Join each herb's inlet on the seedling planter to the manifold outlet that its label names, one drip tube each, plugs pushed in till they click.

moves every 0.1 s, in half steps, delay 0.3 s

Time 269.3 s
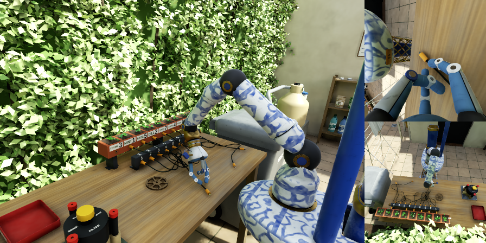C518 R530638465526579444467561572024t500529602i514507646m487507647e547528456

hold
R501506498i501503502m499504501
Ri501506503m498507502
Ri502509504m497511503
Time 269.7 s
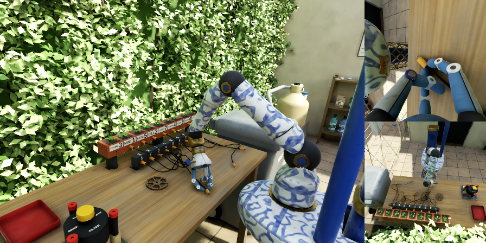C518 R532644462521579443472561574022t500529602i513506645m487505646e546530457

Ri503513505m496514504
R501506498i502513505m497514504
Ri480493487m520493487
Ri478491485
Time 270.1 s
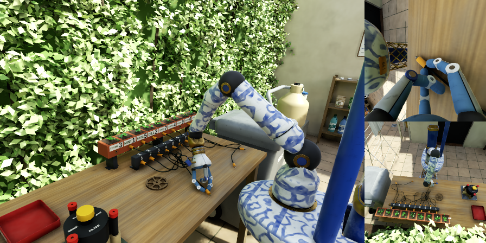C518 R532644462521579443472561574021t500529602i512505646m487505645e546530457

Ri481492486m517493489
Ri483497490m515498492
Ri484500492
hold
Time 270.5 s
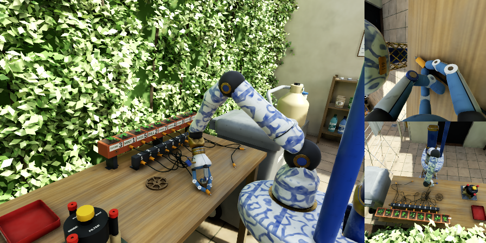C518 R532645462521579443472561574015t500529602i508503644m491504643e546530457

Rm515499493
hold
hold
R500464500499508504500
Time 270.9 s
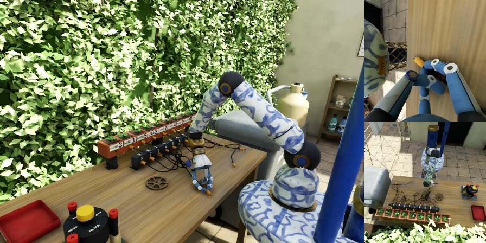C518 R532645462521579443472561574015t500529602i507501643m491503643e546530457

R496428502499520509500
R483416508498538513500
R463420512496556517500
R448432516498568518500
R438448516499574519500
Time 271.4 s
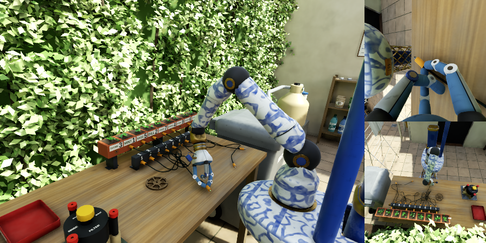C518 R531637462514580442475560576015t500529602i507502643m490503643e551524455

R430466518502576518500
R426476518504578515500
R424480516506578513500
R424484516508580510500
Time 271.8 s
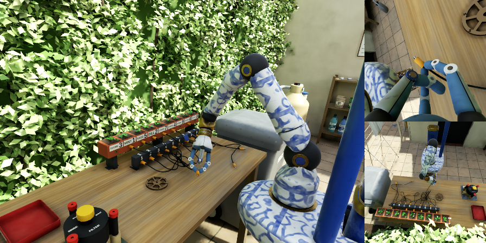C518 R519622465474578444506560580015t500529602i507502643m490503643e564513453

R423488518508580506500
R421488517508580503500
R417490516504580501500
R416490518499578497500
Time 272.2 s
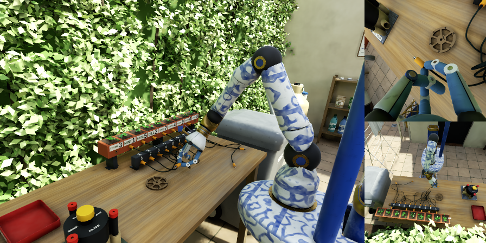C518 R502617470441576473545559566015t500529602i507502643m491503643e571507445

R411492517495576497500
R405492520491574496500
R400492524487572498500
R399494529483568501500
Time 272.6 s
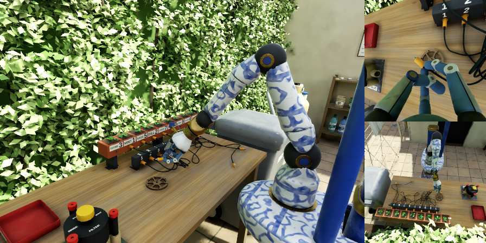C518 R483615475436576512575559530015t500529602i507502643m491503643e569506438

R396502526481560504500
R398512533480552508500
R409524535483544510500
R423532535486534510500
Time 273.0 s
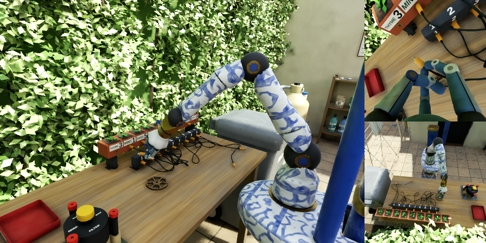C518 R463614481451580535579557480015t500529602i507502643m491503643e557515443

R442534533492518509500
R458532530496504507500
R477520516
R492508504
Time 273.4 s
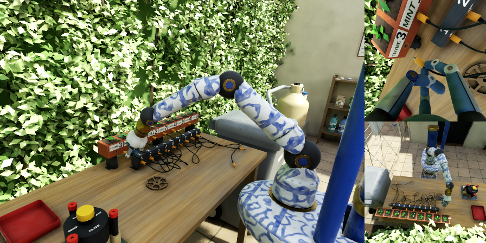C518 R443618488459583538564556447015t500529602i507502643m491504643e541531448

R500502500502500501500
hold
R500500500
hold
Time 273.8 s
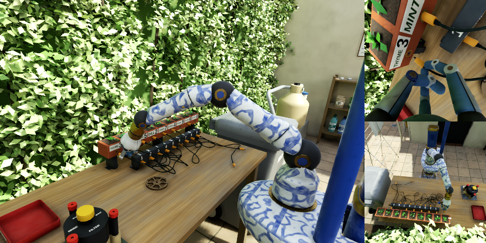C518 R438622492458583537561556445015t500529602i507502643m491504643e537539451

hold
R499496502501502503500
R499492504502504504500
R499492504504504505500
R498494503504504505500
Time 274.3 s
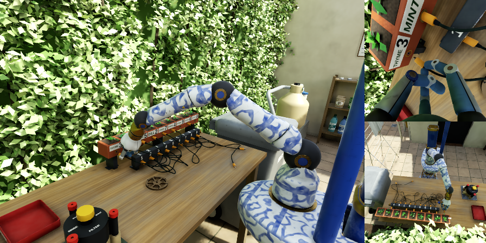C518 R438623492458582538561557445015t500529602i507502643m491504643e537539451

R498496503
R496498507
R494498506
R494500506
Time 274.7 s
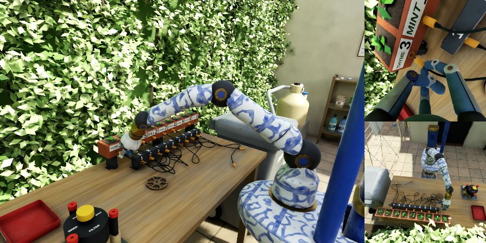C518 R437621493456580541557560444015t500529602i507502643m491504643e537538449

R494500506
R493500507
R491498506502500501500
R491496506
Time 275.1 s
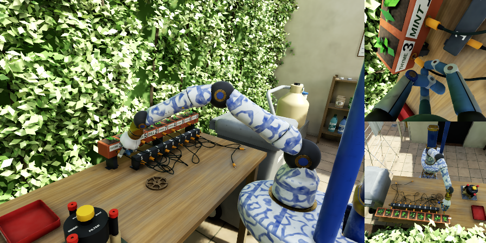C518 R436621494456580541557560444015t500529602i507502643m491504643e536539450

hold
hold
hold
hold
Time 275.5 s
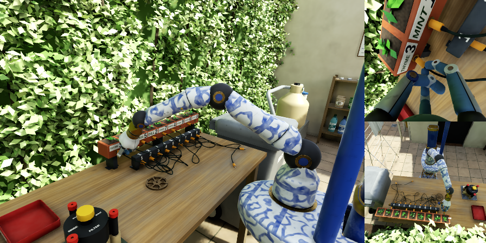C518 R435621495456580541557561444016t500529602i508504644m491505644e535541450

hold
R493498507502500501500
R488496511502500504500
R487496513504500505500
R487498513506500506500
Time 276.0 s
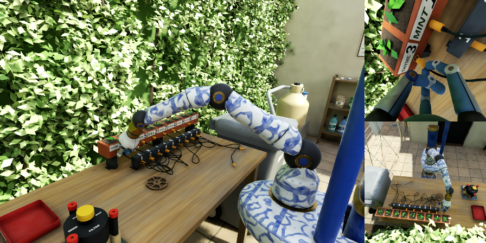C518 R434621495456580542557561444017t500529602i508505644m491506644e535541450

R484498513506500506500
R484498516504500505500
R486500514504500505500
hold
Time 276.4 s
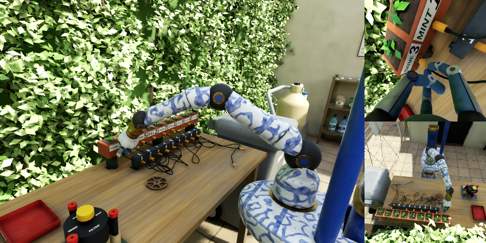C518 R433620495454577543555563446022t500529602i508511645m491512645e535541450

R488500514
hold
hold
hold
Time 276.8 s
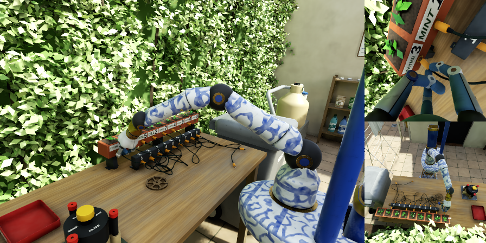C518 R433620495453576544554565447025t500529602i508514645m491514645e535541449

R485496519
R482492524
R479492527
R476496529
R474498531
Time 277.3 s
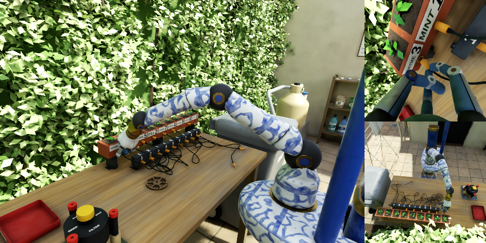C518 R433619496453576544555565446026t500529602i507515645m491515645e535541449

R475500534
R477502535
hold
hold
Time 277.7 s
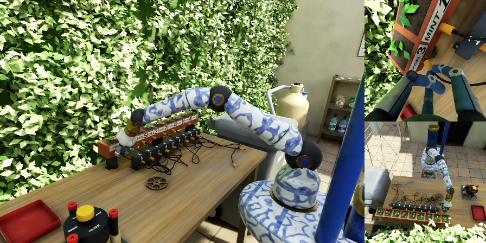C518 R431617496453577543555564446034t500529602i506522644m489520646e534543451

R485510526
R495518518
R509524508
R518524502
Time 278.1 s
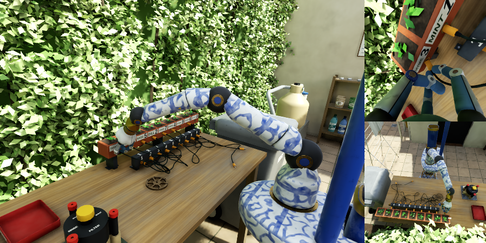C518 R430616497453577543555563446033t500529602i505522644m488518646e534544452

R519518501
R513508502i485492491
Ri484497490m516495492
Ri484499490
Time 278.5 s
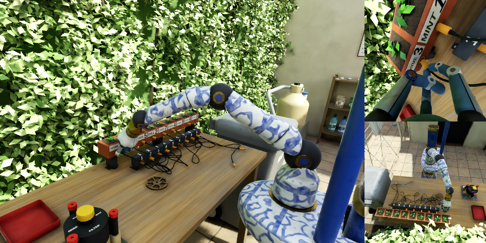C518 R433619496452576544554565447021t500529602i506510644m488510645e535540450

Ri484499490m517496491
Ri484500490m518495491
R493500503i484500491
R487498506
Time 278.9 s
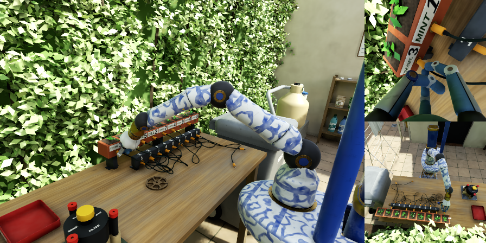C518 R434620496452575545554566447017t500529602i505504643m488507645e536538448

R482496509
R479496513
R477494516i483493489m517490490
R476496518i483493490m517490490
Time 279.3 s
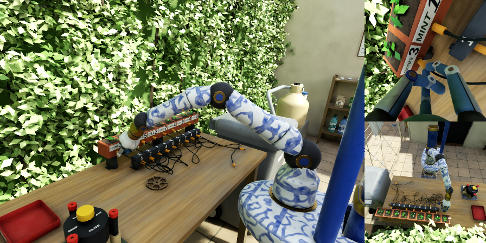C518 R434620496452576545554565447019t500529602i505508643m489509646e535540449

R475492519
R474494521
R476498518
hold
